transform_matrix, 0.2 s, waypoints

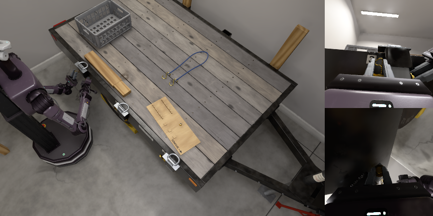R 468 80 640, 50 75 -43, -66 1 -75, 18. L 426 203 662, 66 1 75, 2 -100 0, 23. Base. Camera 120 -1176 2246, 35 33 -88, 73 -68 4
right matrix: 0.558 -0.665 0.496 0.468 -0.659 0.009 0.753 0.080 -0.504 -0.747 -0.433 0.640; gripper: 0.018
left matrix: -0.749 0.015 0.662 0.426 -0.011 -1.000 0.010 0.203 0.662 0.000 0.749 0.662; gripper: 0.023
base: 0.000 0.000 0.000

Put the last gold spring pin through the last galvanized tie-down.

right matrix: 0.559 -0.664 0.497 0.468 -0.656 0.013 0.755 0.079 -0.507 -0.748 -0.428 0.640; gripper: 0.000
left matrix: -0.748 0.016 0.663 0.431 -0.012 -1.000 0.011 0.204 0.663 0.000 0.748 0.659; gripper: 0.000
